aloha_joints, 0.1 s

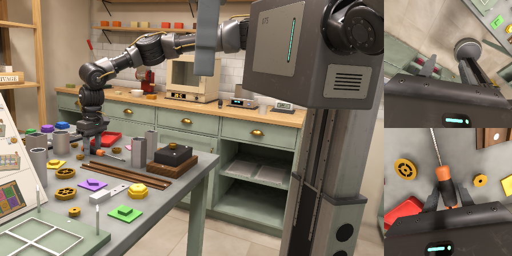R joints 80 29 -115 50 -61 12 156, 618 -397 14, 0 0 -100, 65 76 0, 45. L joints 147 46 -138 117 -72 32 -45, 439 380 381, 0 0 -100, -26 -97 0, 54. Torso joints 873. Base. Camera 539 704 388, -26 -93 -24, -97 25 7
[2.573, 0.806, -2.404, 2.047, -1.263, 0.551, -0.789, 0.49, 1.390, 0.513, -2.005, 0.866, -1.062, 0.202, 2.714, 0.41, 0.873, 0.000, 0.000, 0.000]

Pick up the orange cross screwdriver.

[2.573, 0.806, -2.404, 2.047, -1.263, 0.551, -0.789, 0.49, 1.391, 0.513, -2.005, 0.866, -1.064, 0.203, 2.714, 0.05, 0.873, 0.000, 0.000, 0.000]
